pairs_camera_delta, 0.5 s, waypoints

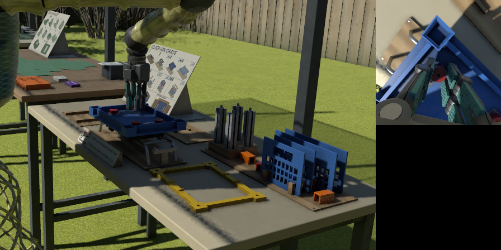R -184 -74 1819, -5 96 27, 84 19 -51, 23. Base. Camera 562, 5 -96 -27

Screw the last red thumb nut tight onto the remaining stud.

position x=+0 y=-1 z=+1 rotation rx=-2.5 ry=+55.1 rz=+15.9 grip=-6 | base forward=+0 left=+0 turn_left=+0.0
